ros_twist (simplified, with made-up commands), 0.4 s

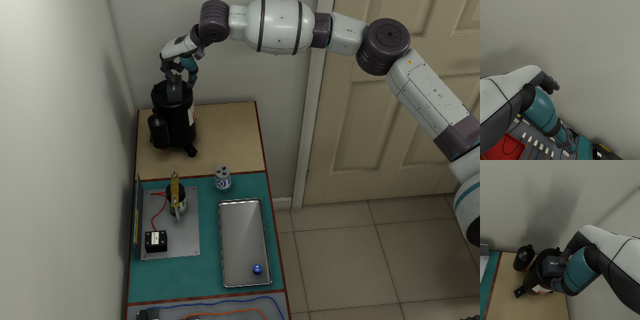R 894 -678 296, 0 0 -100, 92 -39 0, 22, tips 21 27 153, 23 85 154, 9 54 93. L 715 280 425, 47 -77 -44, -79 -59 17, 119, tips 21 13 152, 30 -130 154, 6 -130 154. Base. Camera 717 427 1259, 0 -63 -77, -100 1 -1

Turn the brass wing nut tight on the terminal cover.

right_twist: {linear: {x: 0.009, y: -0.084, z: -0.002}, angular: {x: 0.00, y: -0.02, z: 0.24}}
right_gripper: {position: 0.023}
right_thumb: {thumb_x: 0.000, thumb_y: 0.000, thumb_z: 0.000}
right_index: {index_x: 0.000, index_y: 0.007, index_z: 0.002}
right_middle: {middle_x: 0.000, middle_y: 0.000, middle_z: 0.000}
left_twist: {linear: {x: 0.000, y: 0.000, z: 0.000}, angular: {x: 0.00, y: 0.00, z: 0.00}}
left_gripper: {position: 0.119}
left_thumb: {thumb_x: 0.000, thumb_y: 0.000, thumb_z: 0.000}
left_index: {index_x: 0.000, index_y: 0.000, index_z: 0.000}
left_middle: {middle_x: 0.000, middle_y: 0.000, middle_z: 0.000}
cmd_vel: {linear: {x: 0.001, y: 0.001}, angular: {z: 0.003}}
